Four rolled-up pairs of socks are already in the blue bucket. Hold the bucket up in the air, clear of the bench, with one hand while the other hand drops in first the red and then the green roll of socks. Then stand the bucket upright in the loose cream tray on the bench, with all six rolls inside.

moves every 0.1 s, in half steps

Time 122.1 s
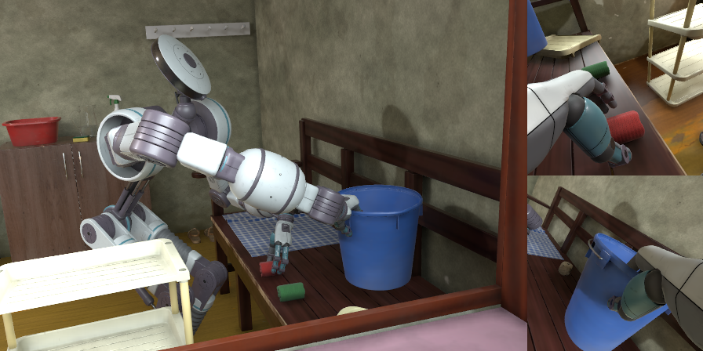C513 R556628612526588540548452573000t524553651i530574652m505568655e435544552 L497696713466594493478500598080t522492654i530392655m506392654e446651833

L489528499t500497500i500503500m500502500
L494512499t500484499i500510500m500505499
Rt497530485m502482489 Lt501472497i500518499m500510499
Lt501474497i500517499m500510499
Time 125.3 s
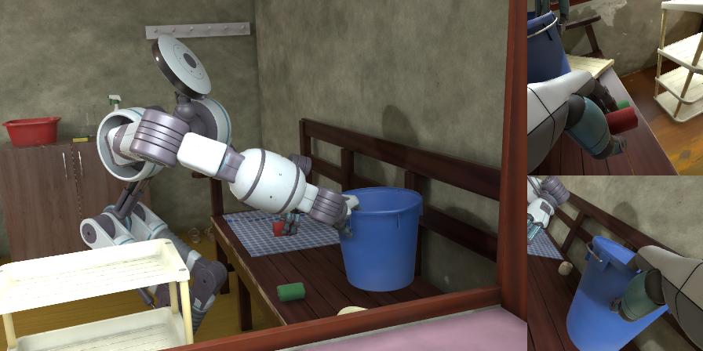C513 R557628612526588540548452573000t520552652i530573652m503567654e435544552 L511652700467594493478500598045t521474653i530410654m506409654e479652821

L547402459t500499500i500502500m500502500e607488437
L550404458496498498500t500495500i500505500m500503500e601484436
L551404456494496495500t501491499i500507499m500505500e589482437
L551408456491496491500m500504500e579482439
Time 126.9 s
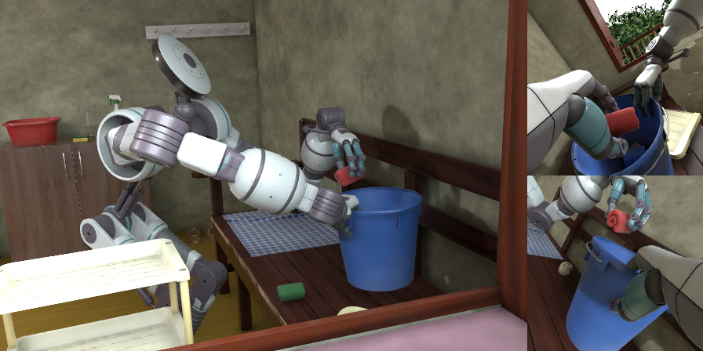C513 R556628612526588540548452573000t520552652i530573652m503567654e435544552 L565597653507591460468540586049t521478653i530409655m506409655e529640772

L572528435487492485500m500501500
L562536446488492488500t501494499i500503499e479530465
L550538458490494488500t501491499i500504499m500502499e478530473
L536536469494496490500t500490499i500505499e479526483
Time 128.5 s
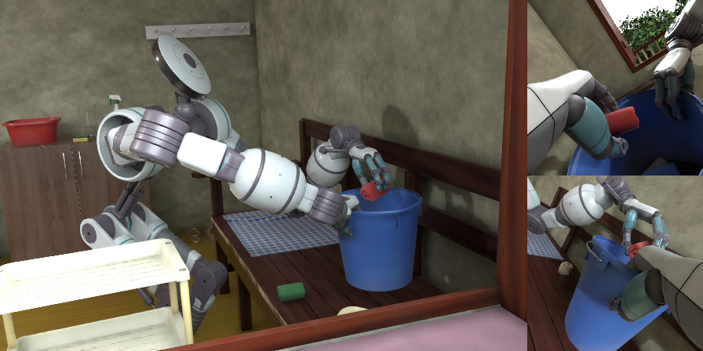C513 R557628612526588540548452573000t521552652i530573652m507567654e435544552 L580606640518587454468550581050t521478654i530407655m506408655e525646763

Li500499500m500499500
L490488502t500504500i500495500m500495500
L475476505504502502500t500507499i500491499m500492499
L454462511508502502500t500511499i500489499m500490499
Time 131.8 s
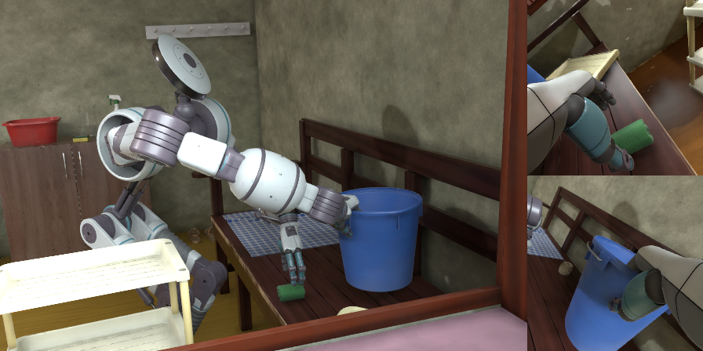C513 R556628612526588540548452573000t521552652i529574652m507567654e435544552 L512681658500600500476500597100t521503653i530382655m506382654e497660792

L498552504500502500500t500493500i500507500m500507500
Rm501479486 L498568504t500490500i500510500m500510500
L499564502t500495500i500505500m500505500
L500556500t500496500i500505500m500505500
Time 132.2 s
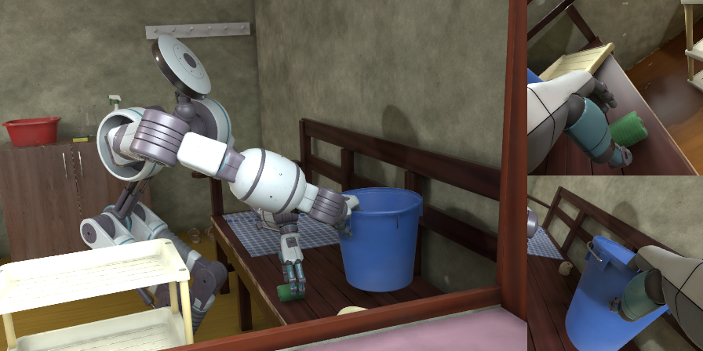C513 R556628612526588540548452573000t521552652i529574652m505567654e435544552 L512693658500600500477500597082t521494653i530392655m506391654e492661794

L500542500499502497500t500499500i500501500m500501500
L500522500t500491500i500506500m500503500
L499508502500500500500t501478499i499514499m500507499
Lt502469497i499521499m500511499
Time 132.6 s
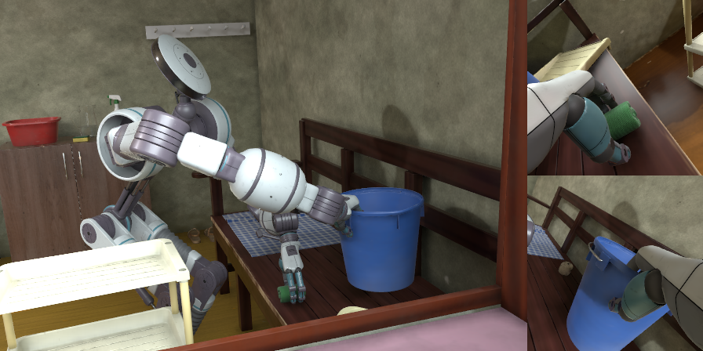C513 R557628612526588540548452573000t521552652i529574652m504567653e435544552 L512698658500600500478500597068t521485653i530399654m506395654e491662795

Lt500505500i500496500m500499500
L498500499t500511500i500493500
Lt500513500i500492500m500494501
Lt500506500i500496500m500498500
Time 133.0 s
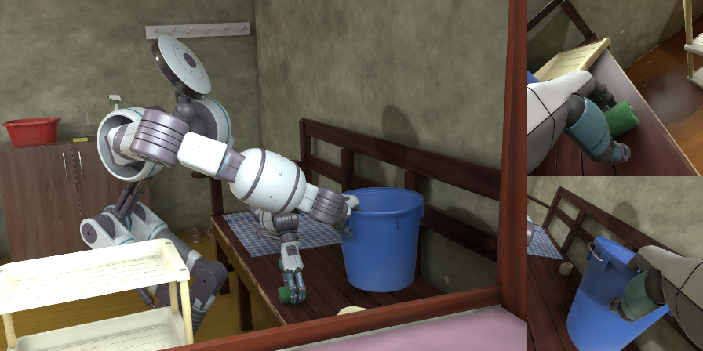C513 R557628612526588540548452573000t521552652i529574652m504566653e435544552 L511698658500600500477500597076t521490653i530394655m506394654e490662795

Lt500501500i500501500
Lt500498500m500501500
hold
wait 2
L501500498t500497500i500504500m500503500
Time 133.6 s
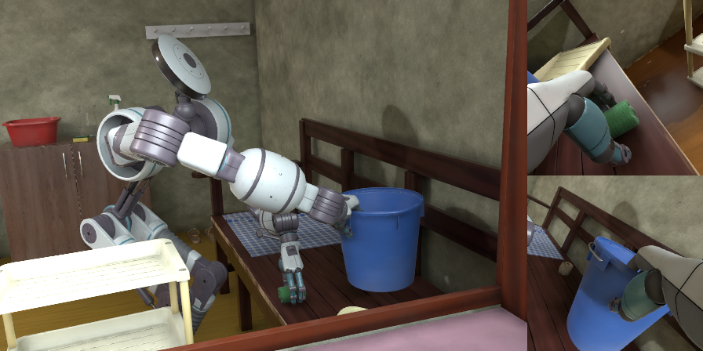C513 R556628612526588540548452573000t521552652i529574652m504566653e435544552 L511698658500600500477500597076t521490653i530395655m506394655e490662795

Lt500493500i500507500m500507500
L500500496t500490500i500510500m500510500
L500500496t500489500i500510500m500511500
L500500496t500501500i501500500m500501500
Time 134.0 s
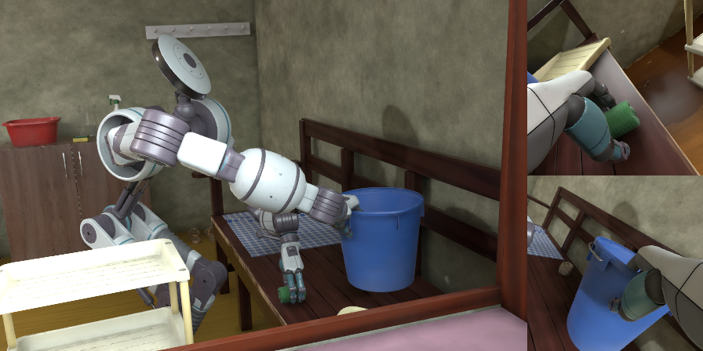C513 R556628612526588540548452573000t521552652i529574652m504566653e435544552 L512699657500600500477500597062t522485653i530403655m506403655e491663794

L502500496t501486499i500507499m500503499
L500500496t502471495i500516497m500507497
L500496496t503459491i499524495m500512497
L502478496t503463491i500524495m500512497
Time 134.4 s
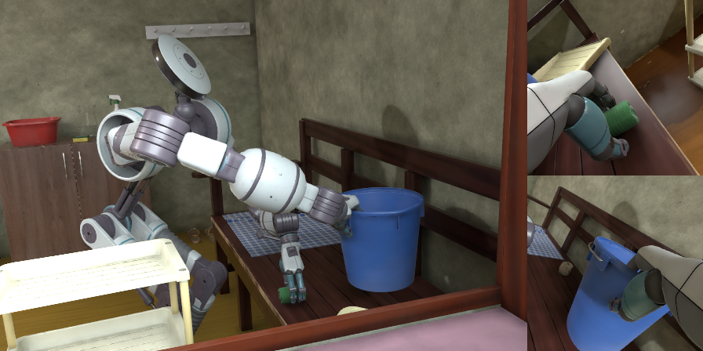C513 R557628612526588540548452573000t521552652i529574652m504566653e435544552 L512698657500600500477500597053t522478653i530404654m506404654e491663793

L504454497t503462490i500528494m500516497
L505428498t503464490i500529493m501517496
Rm503479486 L505412498i499527494
L508396497t502472493i499520496m500511498
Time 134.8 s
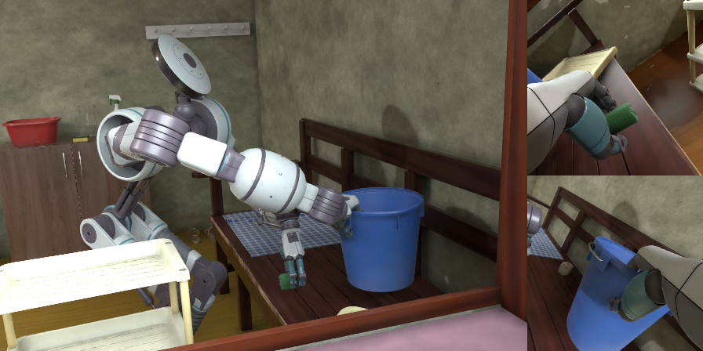C513 R557628612526588540548452573000t521552652i529574652m506567653e435544552 L513683656500600500477500597039t522472652i530413654m506412653e495661791

L510388498t501479495i499514497m500506499
L512386499t501488498i500508499m500502500
L513386497t501495499i500504499m500499500
L513386495t500499500i500501500m500499500
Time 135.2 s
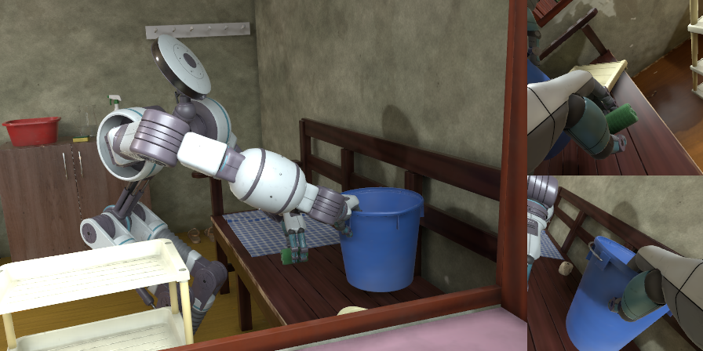C513 R557628612526588540548452573000t521552652i529574652m507567653e435544552 L515660656500600500477500597040t521471652i530412654m506411654e505657785

L513386495t500501500i499500500m500499500
L518386495500500500500t500502500i500499500m500499500
L518386495t500503500m500499500
L522386495494498499500t501499500i500503500m500503500
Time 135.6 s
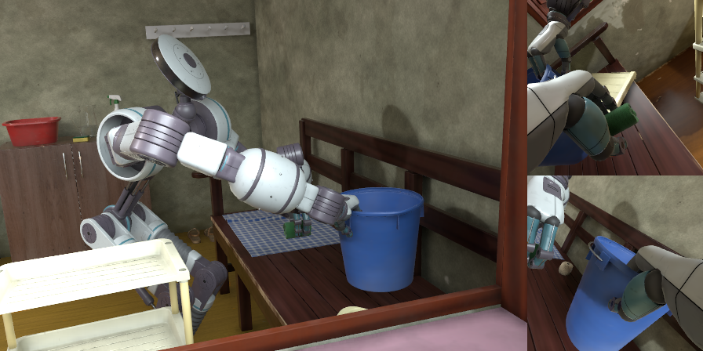C513 R557628612526588540548452573000t521552652i529574652m507567654e435544552 L519637655501600499477501597046t521476652i530410654m506409654e517651774

L524388496490498497500t501496500i500504500
L529390496487496496500t501491500i500506500m500504500
L531392495483496494500i500506499
L539396493480494495500t500493499i500504499
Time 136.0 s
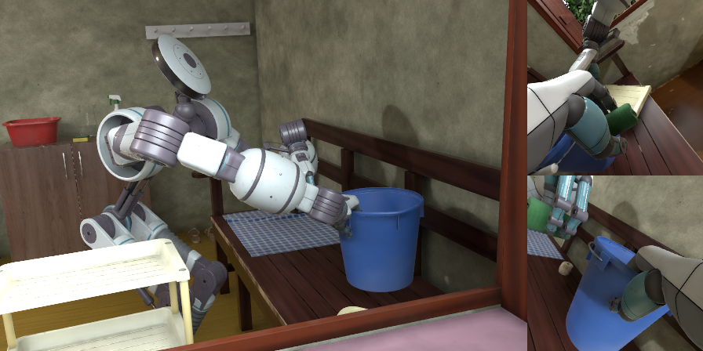C513 R556628612526588540548452573000t521552652i529574652m507567654e435544552 L526615654504599489475512596046t522477653i530411655m506410655e526643767

L548400493480494495500t500494499m500502499
L562410488480494495500t500495499i500503499
L574422485479494492500t500496500i500502500
L589446482479494494500t500497500m500501500e505494494
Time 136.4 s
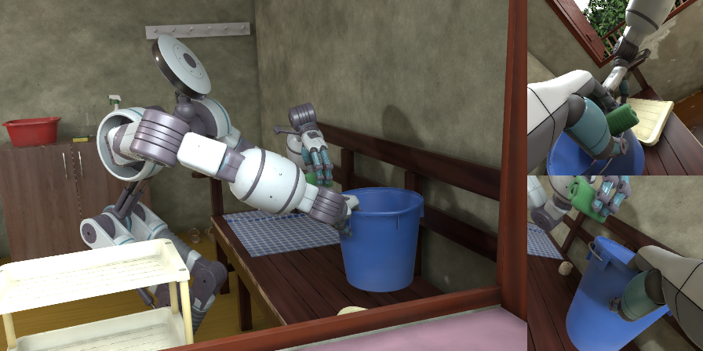C513 R556628612526588540548452573000t521552652i529574652m507567654e435544552 L539597650509596475472526592047t521477653i530410655m506410654e532637764

L599468480479494494500t500496500e494508499
L605498478479494494500
L605516478479492492500t501496500
L599534480481494493500i500502500
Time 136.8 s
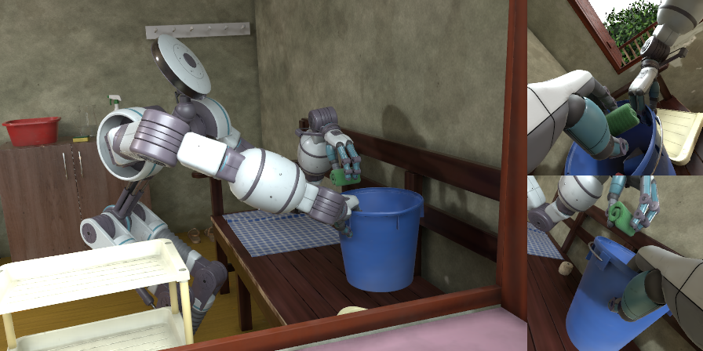C513 R556628612526588540548452573000t521552652i529574652m507567654e435544552 L561597645514592462469540586048t522479654i530410655m506410655e530639764

L590540480483494494500
L578542483486496493500
L563538484489496495500t500496499
L547532490493496496500
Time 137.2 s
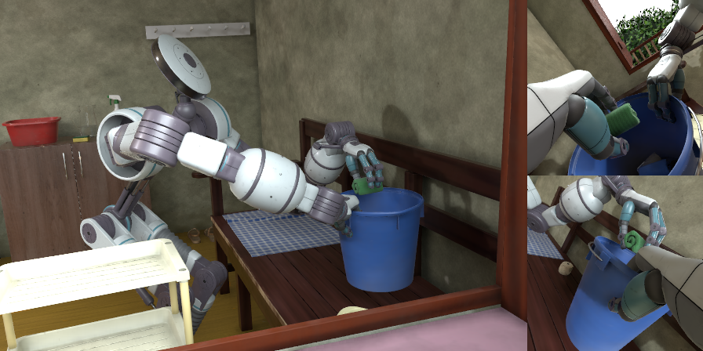C513 R557628612526588540548452573000t522552652i529574652m507567654e435544552 L576604642517588455468548582049t522479654i530410655m506410655e526644765

L535524493495498497500
L520512496t500494499i500503499
Lt500491499i500504499m500503499
Ri500493498m501478485 L498500499t500489499i500505499
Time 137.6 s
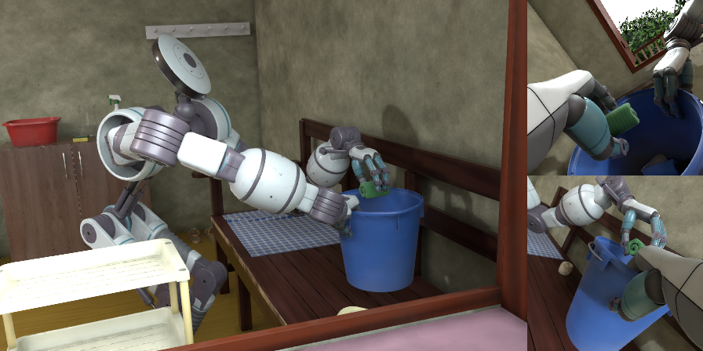C513 R557628612526588540548452573000t521552652i529574652m507567654e435544552 L580607641518587453468550581049t522479653i530410655m506410654e525645765

Lt500487499i500506499m500504499
Li500507499
Lt500489499
Lt500495499i500503499m500502499
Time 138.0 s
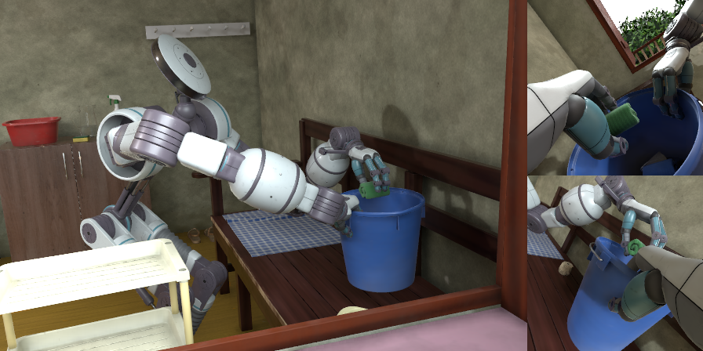C513 R557628612526588540548452573000t521552652i529574653m505566653e435544552 L580607641518587453468550581046t522477654i530410655m506410654e524645765

Lt500501500i500499500m500499500
L499496502
Lt500501500i500499500m500499500
L500496500t500501500i500499500m500499500
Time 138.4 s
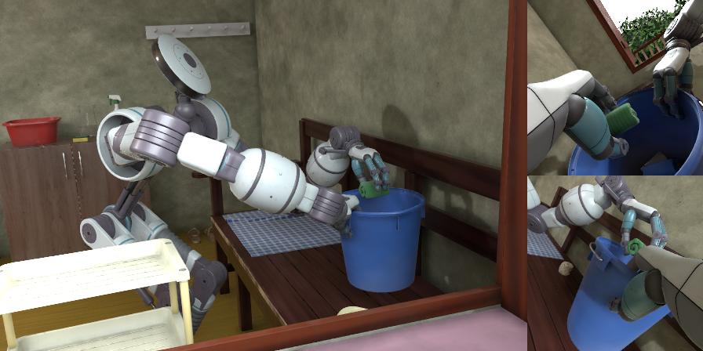C513 R556628612526588540548452573000t521552652i529574653m505566653e435544552 L580606641518587453468550581051t521479654i530409655m506408654e525645765

L498496499t500501500i500498500m500498500
L496486503t500505500i500494500m500494500
L495470511t500509500i500490500m500491500
L490450524t500512499i500489500m500490500
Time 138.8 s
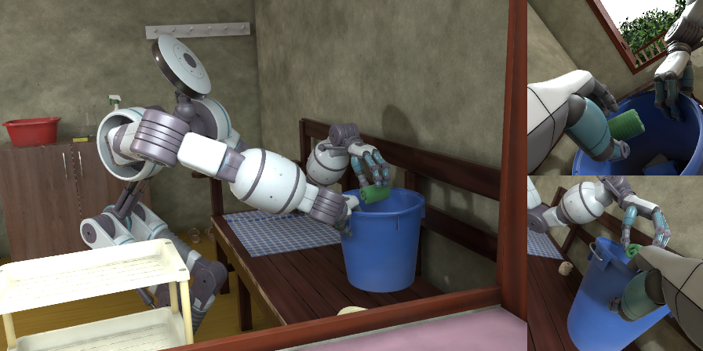C513 R557628612526588540548452573000t521552652i529574653m505566653e435544552 L579603642518587454468550581065t521486654i530401655m506401655e526644765

L484436537t500511499i500489500m500489500e518480509
R497490496 L478430554t500508500i500491500m500490500
R495478491504502493500e484502492 L471432568t500504500
R494464481504504493500e469500487 L468438582t500501500
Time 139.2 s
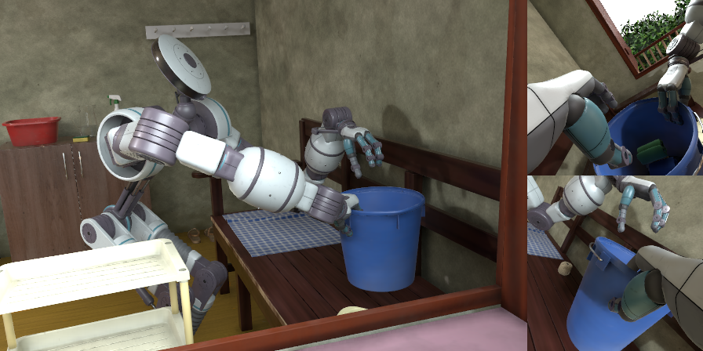C513 R556627611527588540549452573000t521552652i529574653m505566653e435543551 L574589654519587453468550581085t521495653i530390655m506390655e529640770

R489454472504506496500e465498485 L462450591500500500500
R486450460504508496500e453498481 L462462591
R483448449504508496500e444504479 L464476587
R481448435504510496500e438506476 L468484578
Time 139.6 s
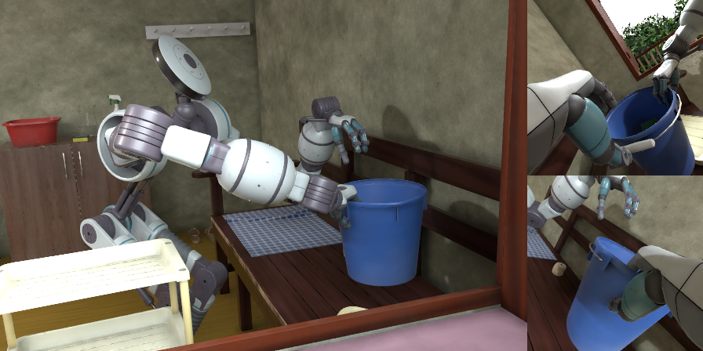C513 R554617602529588539553452570000t521552652i529574653m505566653e427540549 L567582672519586453468551580085t521495653i530390655m506389655e528637783

R476454421504514496500e428516474 L474490567
R473470411504516496500e428522474 L478494554
R471488405504518497500e432524475 L484500541
R472506404504518497500e440524482 L489500526
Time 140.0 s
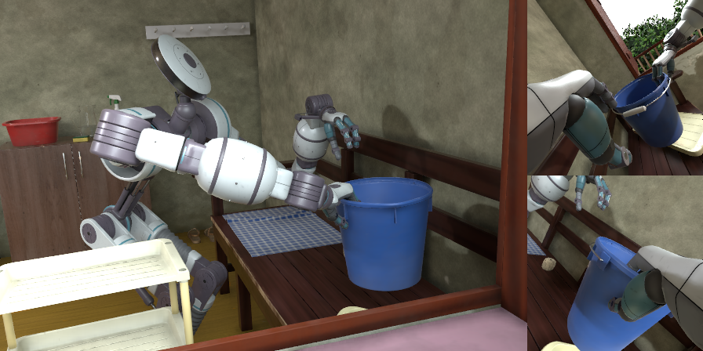C513 R548613584532588535561452563000t521552652i529574653m505566653e414541545 L563581682519586453468551580085t521495653i530390655m506389655e523637792

R472524408504516496500e448536483
R474538413503516495500e456538485
R476546421503516495500e464542487
R478550431503514495500e472544489
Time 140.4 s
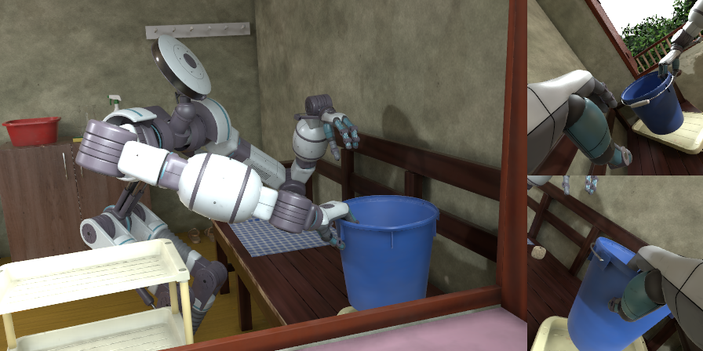C513 R544622566536588532568452556000t521552652i529574653m505566653e406547542 L563581682518587453468550581085t521495653i530390655m506389655e523637794

R482550442503512495500e478542491
R484552452503508495500e481544493 L499500502
R487550458503506495500t500532484e487546494
R488546465e491542496
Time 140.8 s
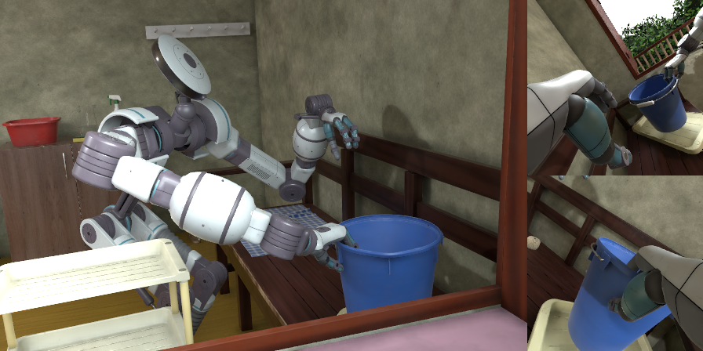C513 R541633556537588531571452552000t521552652i529575653m505566653e404554541 L563581683518587453468550581085t521495653i530390655m506389655e523637794

R491540473e495536497
R493534479e501532498
R495530484e498528499
R495524487e498524499
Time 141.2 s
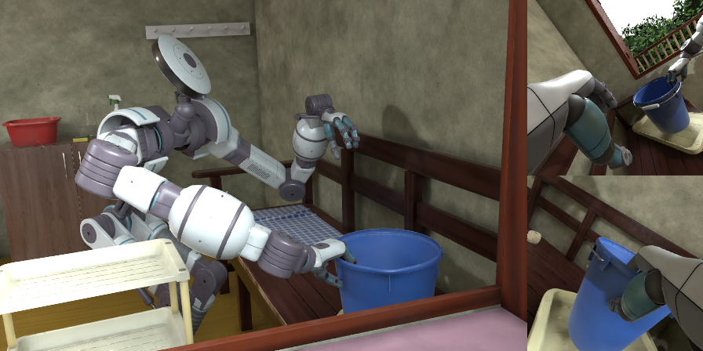C513 R540641552537588531571452552000t521552652i529575653m505566653e405558541 L563581683518587453468550581085t521495653i530390655m506389655e523637794

R495518491501500494500e496524498
R496510494e492520498
Re492514498
R497496501501502494500e490510497
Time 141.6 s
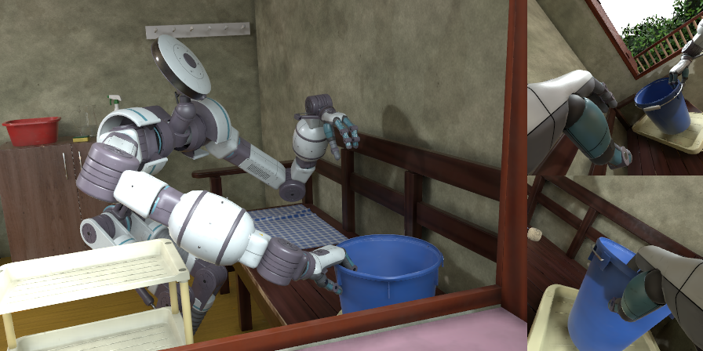C513 R539644551538588530571452552000t521552652i529575653m505566653e406561541 L563581683518587453468550581085t521495653i530390655m506389655e523637794

Re492510498
R498494499501500494500e492510498
Re496510498
R500496500e496512498
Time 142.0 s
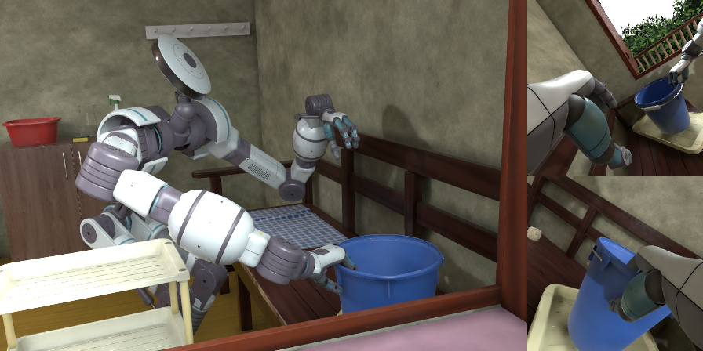C513 R539643550538588529571452552000t521552652i529575653m505566653e405560541 L563581683518587453468550581085t521495653i530390655m506389655e523637794

R499496502e492512498
Re492510498
R496500504e495512497
R493510510t499533483e490516497
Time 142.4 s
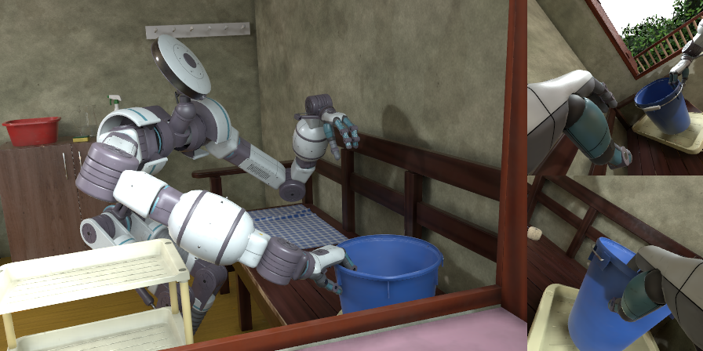C513 R539644551538588529571452552000t521552652i529575653m505566653e405561541 L563581683518587453468550581085t521495653i530390655m506389655e523637794

R491522513500500496500e490522497
R493528510e492526498
R495526506e498522499
R497522505e503522499
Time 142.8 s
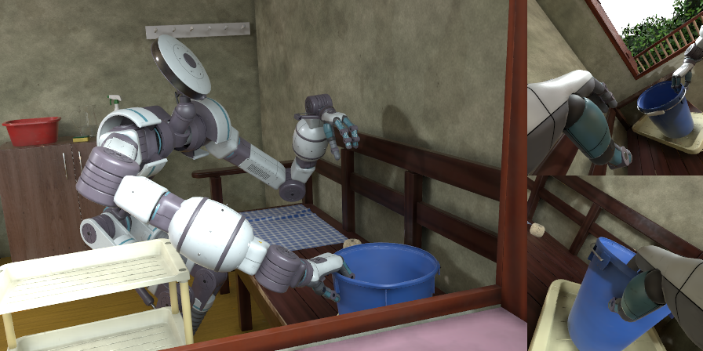C513 R538650553537588529571453553000t521552652i529575653m505566653e405563541 L563581683518587453468550581085t521495653i530390655m506389655e523637794

R498516504e498522499
R497514501e494524499
R497516501e494522499
Re498516499
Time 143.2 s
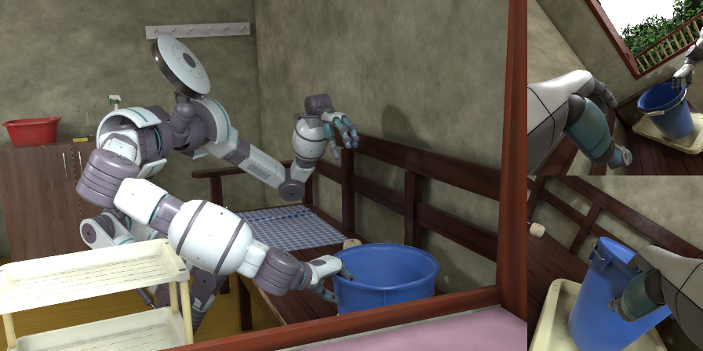C513 R538651553538588529571452552000t521552651i529575653m505566653e406565541 L562581683519586453468550580085t521495653i530390655m506389655e523637794

Re498514499
Rt499531484e498516499
Re498518499
Re498518499
Re498516499
Re498516499
Re498516499
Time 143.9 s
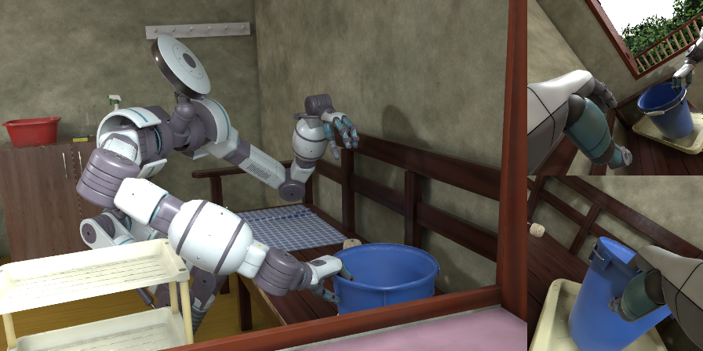C513 R538651553538588529571452552000t521552651i529575653m505566653e406564541 L562581683518586453468550580085t521495653i530390655m506389655e523637794

R501504503e494510499
R501486503e492500498
R501470503e487488498
R501456503e486486497
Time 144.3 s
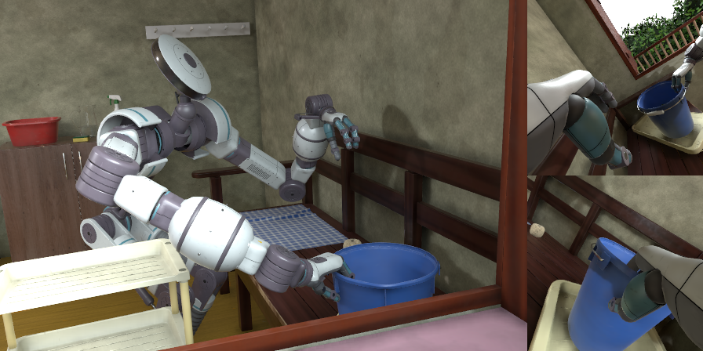C513 R538649553537588529571453552000t521552651i529575653m505566653e405563541 L563581682518587453468550581085t521495653i530390655m506389655e523637794

R498458504500500496500e486488497
R499472502498500499500e492492498
R500486500498500499500e498494499
Re498500499
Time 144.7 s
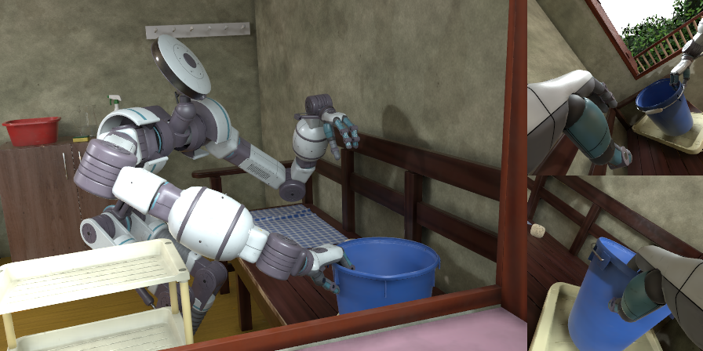C513 R538644553535590527572456553000t521552651i529575653m505566653e405558541 L563581682518587453468550581085t521495653i530390655m506389655e523637794

Re495508497
Re492510498
Re492510498
Re492510498
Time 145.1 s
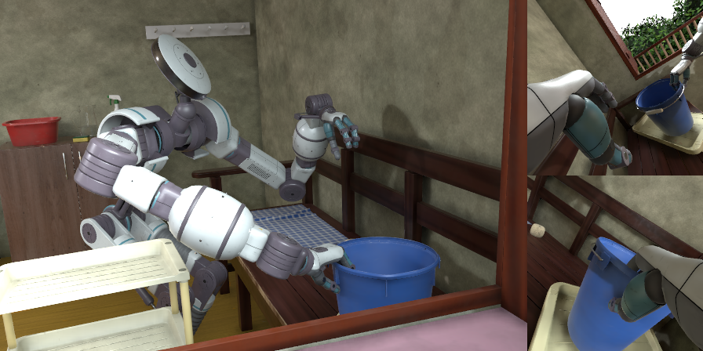C513 R538644553535590527572456553000t521552651i529575653m505566653e405558541 L563581683518587453468550581085t521495653i530390655m506389655e523637794

Re495512497
Re490514497
Re492510498
Re492510498
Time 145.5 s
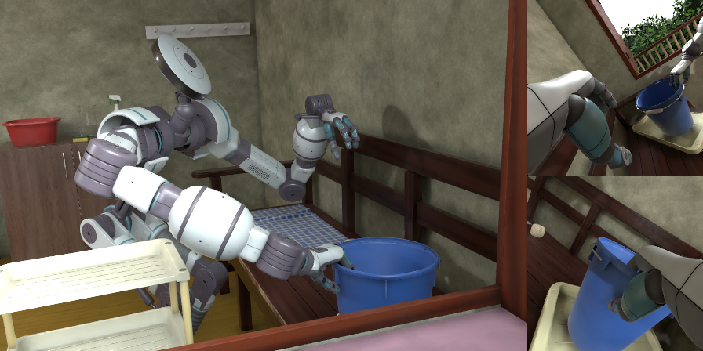C513 R538644553535590527572456553000t521552651i529575653m505566653e405558541 L563581683518587453468550581085t521495653i530390655m506389655e523637794

Re492510498
Re492510498
Re492508498
R499498502e492512498
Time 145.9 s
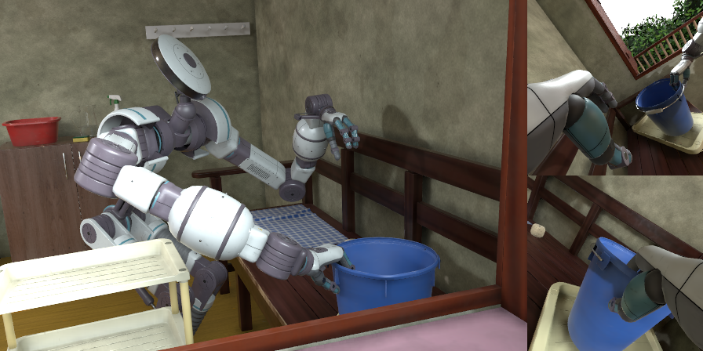C513 R538644553535590527572456553000t521552651i529575653m505566653e405558541 L563581683518587453468550581085t521495653i530390655m506389655e523637794

R497508501e495522497
R498518499504500493500e496528498
R496524498e499534497
R498524499504500491500e496534498
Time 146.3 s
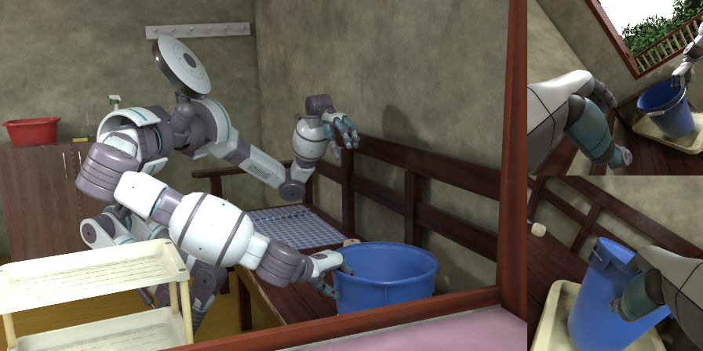C513 R538649553535589528572455553000t521552651i529575653m505566653e405561541 L563581683518587453468550581085t521495653i530390655m506389655e523637794

R498520499e496530498
R497516501t498533484e496528498
R499512502503500495500e498522499
R499516502e496520500
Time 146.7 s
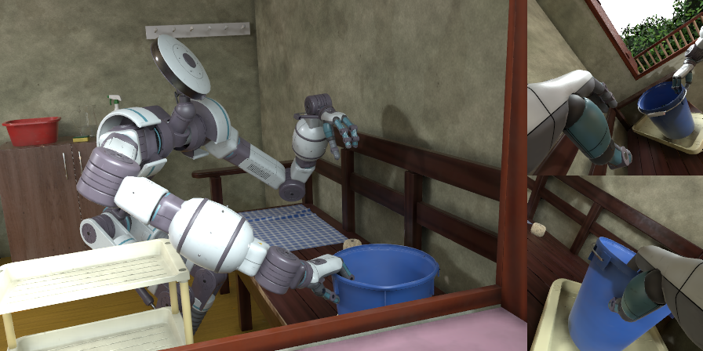C513 R538651553537589529571453552000t521552651i529575653m505566653e406564541 L562581683519586453468550580085t521495653i530390655m506389655e523637794

Re498518499
Re494518499
R500516504e498518499
Re498518499
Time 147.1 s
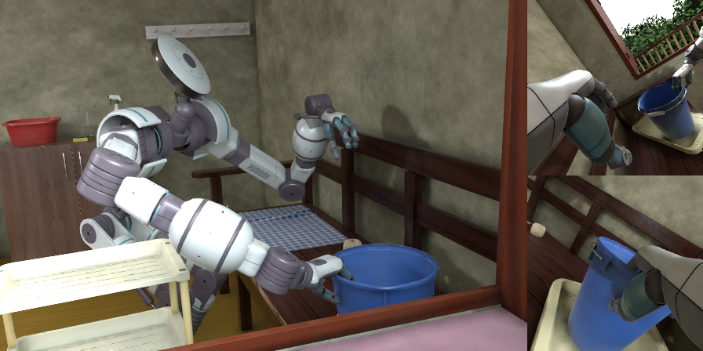C513 R537651553536588529571453552000t521552651i529575653m505566653e406564541 L562581683518586453468550580085t521495653i530390655m506389655e523637794

Re498516499
Re498518499
R502518505499500502500t498524489i501494499m502484491e496516500
Rt499508497i500498500m501494497
R500516504t500499500i499500500m499500500
